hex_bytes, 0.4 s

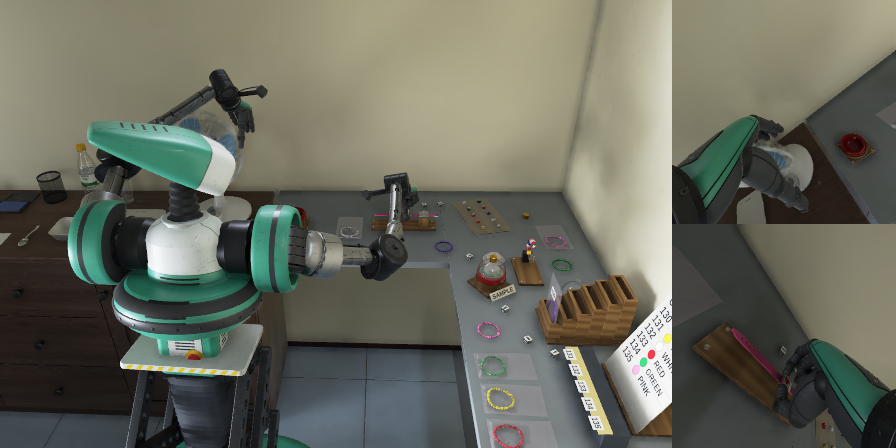R 204 982 1606, 31 95 2, 3 -3 100, 5, tips 17 32 107, 18 60 108, 6 44 67, -10 42 60, -22 40 55. L -292 673 1585, 0 100 0, -11 0 -99, 96, tips 15 12 123, 21 -106 124, 4 -106 125, -13 -107 122, -28 -104 102. Base. Camera 1022, -2 53 85, 100 3 0

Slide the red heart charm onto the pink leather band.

7CA7FF80B800800800FFF81180A7F88087F27F78007FF7F48008007F380A8007F2800800800800800800000800800800800800800800800800800800800800800800800800800
